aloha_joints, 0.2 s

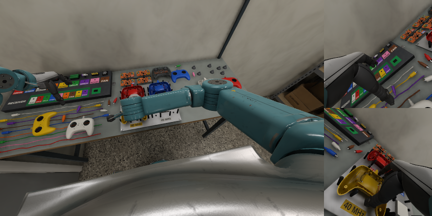R joints 67 4 -90 102 21 -96 96, 432 64 45, 1 5 -100, 100 -4 1, 55, tips 15 -1 124, 15 95 126, 6 43 73. L joints 37 56 -21 109 47 -78 28, 529 360 142, 1 0 -100, -100 0 -1, 96, tips 15 12 123, 21 -106 124, 4 -106 125. Torso joints 292. Base. Camera 140 -13 530, 50 -10 -86, -19 -98 0
[0.652, 0.969, -0.359, 1.911, 0.821, -1.364, 0.493, 1.00, 0.015, 0.012, 0.123, 0.021, -0.106, 0.124, 0.004, -0.106, 0.125, 1.167, 0.077, -1.568, 1.772, 0.371, -1.677, 1.674, 0.57, 0.015, -0.001, 0.124, 0.015, 0.095, 0.126, 0.006, 0.043, 0.073, 0.292, 0.000, 0.000, 0.000]

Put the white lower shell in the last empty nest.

[0.652, 0.969, -0.359, 1.911, 0.821, -1.364, 0.493, 1.00, 0.015, 0.012, 0.123, 0.021, -0.106, 0.124, 0.004, -0.106, 0.125, 1.168, 0.077, -1.566, 1.774, 0.372, -1.679, 1.673, 0.58, 0.015, -0.001, 0.124, 0.015, 0.096, 0.126, 0.006, 0.043, 0.074, 0.292, 0.000, 0.000, 0.000]
